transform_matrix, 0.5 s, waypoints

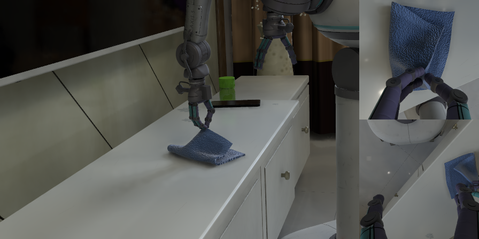R 272 41 627, 0 0 -100, 0 100 0, 83, tips 0 -50 96, 8 49 97, -8 49 97. L 333 209 494, 2 -9 -100, 23 -97 9, 0, tips 0 12 95, 8 1 96, -8 0 96. Camera -871 830 826, 88 -41 -23, -44 -90 -6
right matrix: -1.000 -0.001 0.001 0.272 -0.001 1.000 0.000 0.041 -0.001 0.000 -1.000 0.627; gripper: 0.083; thumb: 0.000 -0.050 0.096; index: 0.008 0.049 0.097; middle: -0.008 0.049 0.097
left matrix: 0.973 0.229 0.024 0.333 0.231 -0.969 -0.089 0.209 0.003 0.093 -0.996 0.494; gripper: 0.000; thumb: 0.000 0.012 0.095; index: 0.008 0.001 0.096; middle: -0.008 0.000 0.096

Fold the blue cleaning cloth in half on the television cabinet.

right matrix: -1.000 -0.001 0.001 0.272 -0.001 1.000 0.000 0.041 -0.001 0.000 -1.000 0.628
left matrix: 0.973 0.230 0.021 0.341 0.231 -0.970 -0.079 0.175 0.002 0.082 -0.997 0.448; gripper: 0.001; thumb: 0.000 0.008 0.094; index: 0.008 0.004 0.095; middle: -0.008 0.002 0.095
